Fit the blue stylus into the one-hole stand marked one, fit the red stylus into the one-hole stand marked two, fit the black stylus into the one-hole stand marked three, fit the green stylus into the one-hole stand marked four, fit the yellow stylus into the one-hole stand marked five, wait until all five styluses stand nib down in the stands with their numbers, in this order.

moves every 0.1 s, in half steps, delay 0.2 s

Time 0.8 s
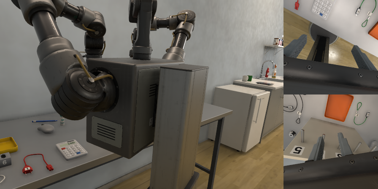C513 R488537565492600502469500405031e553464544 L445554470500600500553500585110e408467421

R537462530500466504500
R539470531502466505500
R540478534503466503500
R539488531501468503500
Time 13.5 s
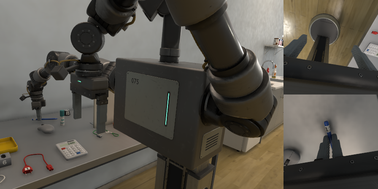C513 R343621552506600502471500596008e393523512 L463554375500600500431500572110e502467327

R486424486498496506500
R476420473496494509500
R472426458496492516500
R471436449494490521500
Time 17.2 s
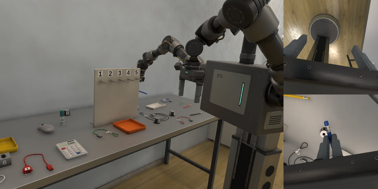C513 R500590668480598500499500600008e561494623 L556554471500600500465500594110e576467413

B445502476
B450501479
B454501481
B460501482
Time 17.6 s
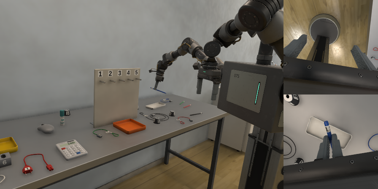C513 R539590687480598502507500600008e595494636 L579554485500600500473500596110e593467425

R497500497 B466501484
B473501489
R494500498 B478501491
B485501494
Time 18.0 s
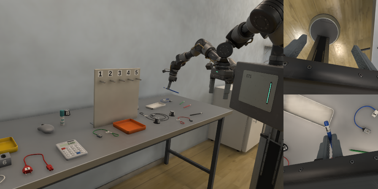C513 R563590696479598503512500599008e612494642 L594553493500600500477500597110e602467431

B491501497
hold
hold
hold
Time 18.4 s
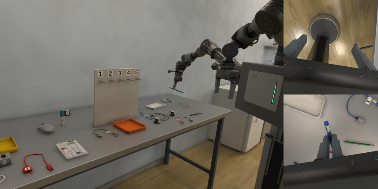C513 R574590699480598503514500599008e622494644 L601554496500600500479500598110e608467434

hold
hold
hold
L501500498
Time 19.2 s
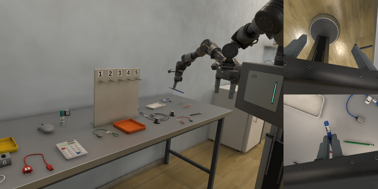C513 R574590699480598503514500599008e622494644 L600554496500600500479500598110e608467434

R496494500502496516500
R491492496501494524500
R486492488501492529500
R477490478503490536500
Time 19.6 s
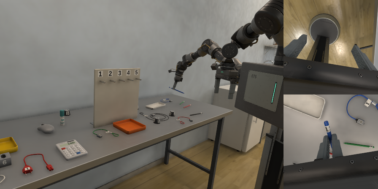C513 R573589699474597504513500599008e626493645 L600554496500600500480500598110e608467434

R468488468503490540500
R454486453502488544500
R443484438500486548500
R434482424499486551500
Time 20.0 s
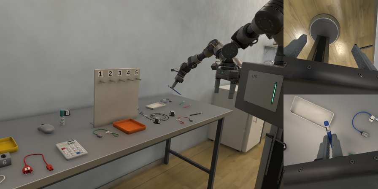C513 R568587695450587503506500600008e639493648 L600554496500600500479500598110e608467434

R428482412498484553500
R423482407496484552500
R420482403494484553500
R420484403494484552500
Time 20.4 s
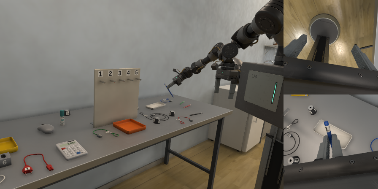C513 R554584679422563496495500600008e648500651 L600554496500600500479500598110e608467434

R424488405493484549500
R435494415492484542500
R445500428492486536500
R460504449493490527500
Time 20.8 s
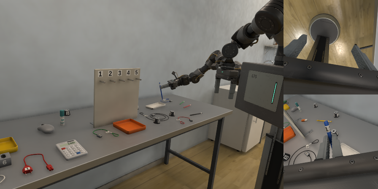C513 R537580658406529484483500599008e645516656 L600554496500600500479500598110e608467434

R475506466495494517500
R489504485499496508500
hold
hold
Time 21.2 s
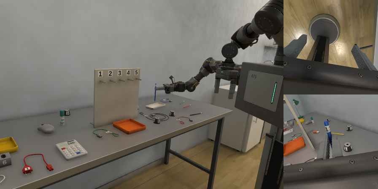C513 R527581647403508475475500597008e635529656 L600554496500600500479500598110e608467434

hold
R481500503
R458500507
R433500512
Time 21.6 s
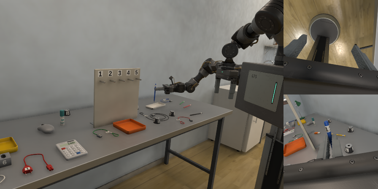C513 R527581646404507474474500597008e634529656 L600554496500600500479500598110e608467434

R414502515
R406506518
R406508518
R416514516
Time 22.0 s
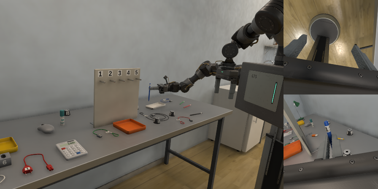C513 R511581649404507474474500596008e624539654 L600554496500600500479500598110e608467434

R428522514
R455528510
R479530504
R493528501
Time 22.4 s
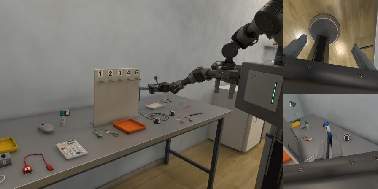C513 R494585652404507474474500596008e611550648 L600554496500600500479500598110e608467434

R500522500
R503524499
R500524500
R500526500
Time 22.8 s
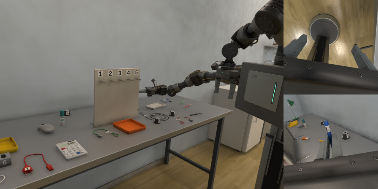C513 R492591653404507474474500597008e609555646 L600554496500600500479500598110e608467434

R501526498
R501522498
R501518498
R500510500
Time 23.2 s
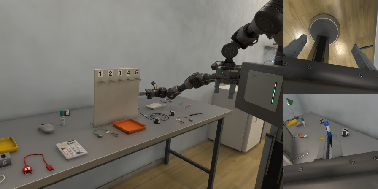C513 R492596653404507474474500597008e607558644 L600554496500600500479500598110e608467434

R500506500
R500504500
hold
hold
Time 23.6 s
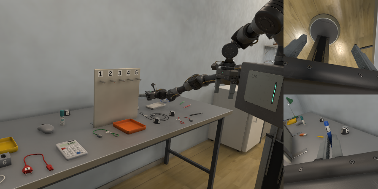C513 R492599653404507474474500597008e606561643 L600554496500600500479500598110e608467434

R500504500500500500523
hold
hold
hold
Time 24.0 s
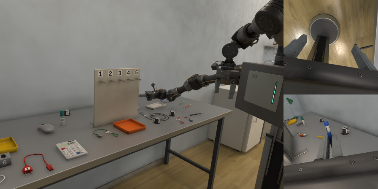C513 R492599653404507474474500597019e606561642 L600554496500600500479500598110e608467434

R504496500
R520488504
R540478514500502500500
R560466533501508498500
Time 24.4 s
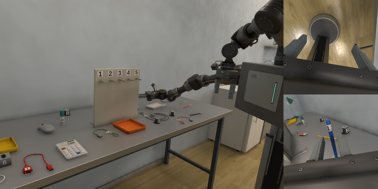C513 R493599653404507474474500597031e606561643 L600554496500600500479500598110e608467434

R573462553500514494500
R581472565503524488500
R584488569502532484500
R590498571501538477500
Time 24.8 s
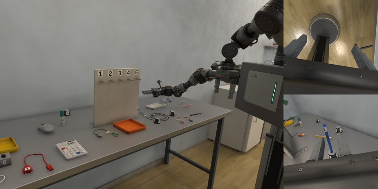C513 R509592664402512486486500599031e621544652 L600554496500600500479500598110e608467434

R594504571500542472500e569416517
R599506566499542471500e568418508
R602508563495544470500
R603512561491544468500
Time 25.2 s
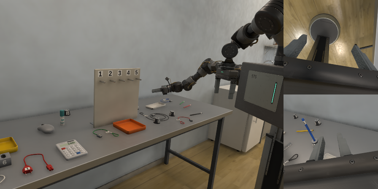C513 R527592677405527512513500599031e632530656 L600554496500600500479500598110e608467434

R599514553489544470500
R596514550487544469500
R596514545484546470500
R592514539481544473500
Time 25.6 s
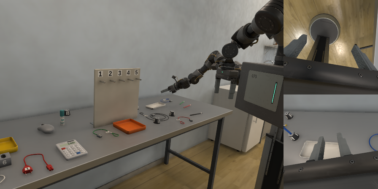C513 R552595691425552541548500588031e645511655 L600554496500600500479500598110e608467434

R589516536478544474500
R588518533476546475500e507480494
R584516527473546476500e501490496
R581516524472544478500
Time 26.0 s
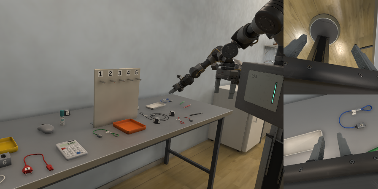C513 R572599699453571552574500567031e649504653 L600554496500600500479500598110e608467434

R578516521471544482500
R575516517468546483500
R570516513467544487500
R565516511466544488500
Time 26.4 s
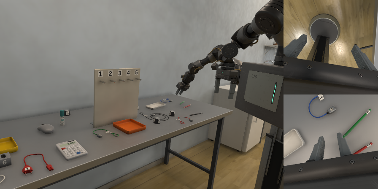C513 R590602704481587546592500539031e648503652 L600554496500600500479500598110e608467434

R562516508464544492500
R556514505465544495500
R550512503467544497500
R547512502465544501500
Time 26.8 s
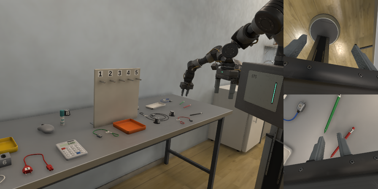C513 R602605706497596528599500511031e646504653 L600554496500600500479500598110e608467434

R542510502464542503500
R538508502465542505500
R530508501467542508500
R524506499467542513500
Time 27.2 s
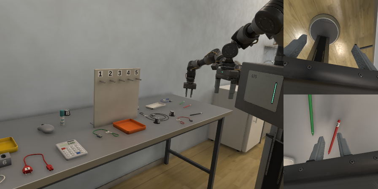C513 R612607706500600502597500478031e643510654 L600554496500600500479500598110e608467434

R519504501469542513500
R513502501475534514500
R506500500482526512500
R504498501488518508500
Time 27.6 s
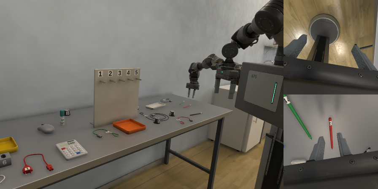C513 R617608707488597480586499448031e639521656 L600554496500600500479500598110e608467434

R502500501491512505500
hold
hold
R502498501500500500500
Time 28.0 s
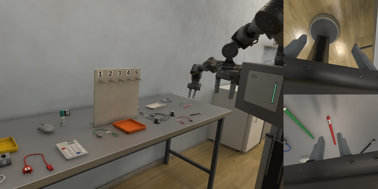C513 R617608707479594473578500438031e639527657 L600554496500600500479500598110e608467434

hold
R501500498
hold
hold
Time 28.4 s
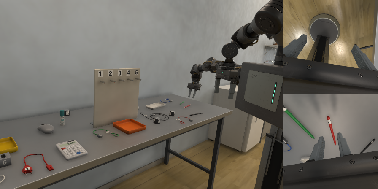C513 R618608707479594473578500438031e639527657 L600554496500600500479500598110e608467434

R493506491
R485514479
R478526469
R475540466500502500500
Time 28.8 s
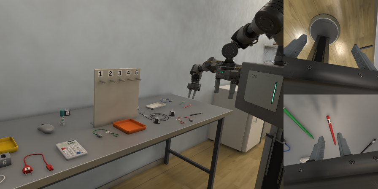C513 R616610706479594473578500438031e639527657 L600554496500600500479500598110e608467434

R481548473
R489548485
R496542494
R499534497
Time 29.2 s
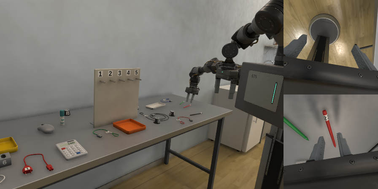C513 R612620699479594473578500437031e644529657 L600554496500600500479500598110e608467434

R499524497
R501516498
R500508500
hold
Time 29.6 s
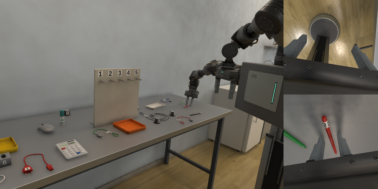C513 R611626699479594473578499437031e643532657 L600554496500600500479500598110e608467434

hold
R500500500500500500469
hold
hold
hold
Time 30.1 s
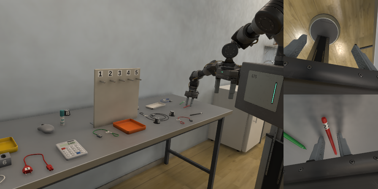C513 R611626699479594473578500437030e643533657 L600554496500600500479500598110e608467434

hold
hold
hold
hold
R500486500
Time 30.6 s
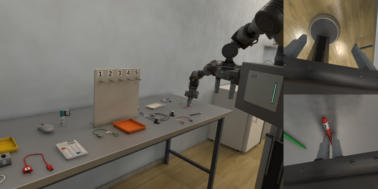C513 R611626699479594473578500437008e643533657 L600554496500600500479500598110e608467434

R500470500
R501454498
R501444498500498500500
R507438499502496501500
R514438502503490497500
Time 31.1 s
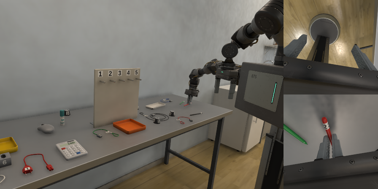C513 R611619699479594474578500437008e644527657 L600554496500600500479500598110e608467434

R529450514509480493500
R540466525515470489500
R546470542522466487500
R550468559527464487500
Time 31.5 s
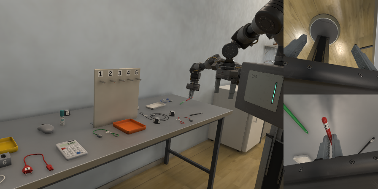C513 R615608700484596476583500444008e645520656 L600554496500600500479500598110e608467434

R549466571533464487500
R548464580537464489500
R545460585538464492500
R543460586540466492500
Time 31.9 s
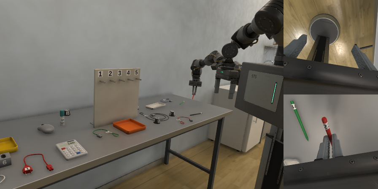C513 R627600715499600496596500472008e644512655 L600554496500600500479500598110e608467434

R540460587543468496500
R536460586542468498500
R534462581542468502500e560490496
R531466577542470504500e567500495
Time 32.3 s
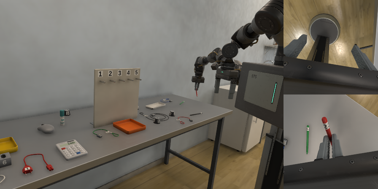C513 R635591733501597525600500497008e651507653 L600554496500600500479500598110e608467434

R527472567538474507500
R522476552532480506500
R515484536524486505500
R508490523517490505500
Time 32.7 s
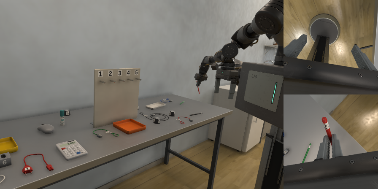C513 R642584749490585551598500519008e663507653 L600554496500600500479500598110e608467434

R504496510
R503498503
hold
hold
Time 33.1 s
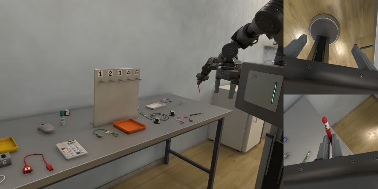C513 R644582753485580559597500525008e667508652 L600554496500600500479500598110e608467434

B501500501
B505500507
B514500520
R493498497 B524501534
